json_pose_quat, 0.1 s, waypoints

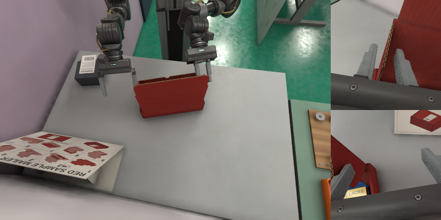R 511 -251 196, 72 2 -69, 6 -100 3, 110. L 488 81 206, 92 9 -38, 10 -100 0, 29. Base. Camera 863 -53 798, -40 -4 -92, 4 100 -6
{"right": {"position": [0.511, -0.251, 0.196], "rotation": [0.005, 0.920, 0.033, 0.392], "gripper": 0.110}, "left": {"position": [0.488, 0.081, 0.206], "rotation": [0.027, -0.830, -0.040, -0.555], "gripper": 0.029}, "base": [0.000, 0.000, 0.000]}

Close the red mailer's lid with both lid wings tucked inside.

{"left": {"position": [0.488, 0.081, 0.207], "rotation": [0.023, -0.829, -0.034, -0.558], "gripper": 0.025}}
